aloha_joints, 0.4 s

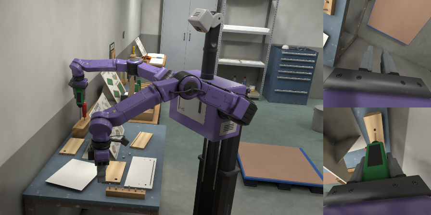R joints 140 83 31 55 53 106 -114, 366 -766 263, -14 -19 -97, 77 -64 1, 46. L joints 121 -13 6 58 22 -74 13, 627 103 243, 0 1 -100, 36 93 0, 22. Torso joints 828. Base. Camera 1055 1021 878, -56 -76 -33, -82 57 7
[2.108, -0.235, 0.100, 1.008, 0.390, -1.284, 0.227, 0.24, 2.439, 1.445, 0.548, 0.969, 0.921, 1.847, -1.985, 0.49, 0.828, 0.000, 0.000, 0.000]

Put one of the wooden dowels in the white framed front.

[2.140, -0.251, 0.310, 1.299, 0.088, -0.972, 0.246, 0.24, 2.453, 1.451, 0.548, 0.976, 0.905, 1.858, -1.988, 0.38, 0.828, 0.000, 0.000, 0.000]
